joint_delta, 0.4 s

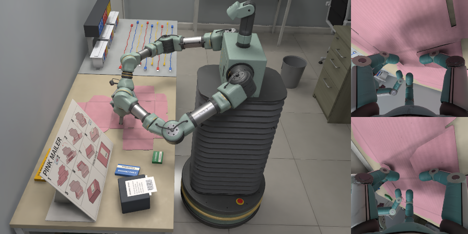R joints 76 17 -80 70 -106 71 -9, 610 38 30, 10 56 -82, -79 -46 -41, 46, tips 0 -31 133, 26 15 132, -27 16 133. L joints 59 29 -49 81 -131 95 100, 607 101 32, 16 -55 -82, 4 84 -55, 47, tips 0 31 132, 27 -16 132, -27 -16 132. Torso joints 289. Base. Camera 340 1412 1105, -1 -77 -64, -100 -2 3

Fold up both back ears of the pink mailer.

R525534505534503534498502t500500500i502502501m500500500 L521532504515521533489501t500501502i500500500m500500500 B500500500
